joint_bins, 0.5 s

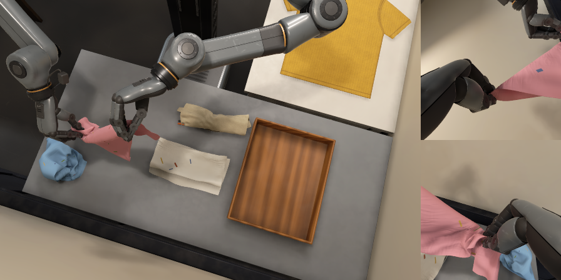R joints 82 63 -102 106 41 -28 107, 646 -74 301, 2 45 -89, 100 -4 0, 0, tips 16 35 125, 24 50 125, 6 50 126, -13 48 121. L joints 36 69 -44 125 -3 -32 25, 627 123 487, 88 8 -46, -30 86 -42, 0, tips 14 -43 123, 24 -50 125, 6 -51 125, -13 -48 121. Torso joints 819. Base. Camera 721 349 1165, -19 -6 -98, -30 95 0

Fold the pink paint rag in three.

115 123 136 122 114 128 140 0 128 128 128 128 128 128 128 128 128 128 128 128 142 142 111 121 118 165 92 0 128 128 128 128 128 128 128 128 128 128 128 128 128 128 128 128
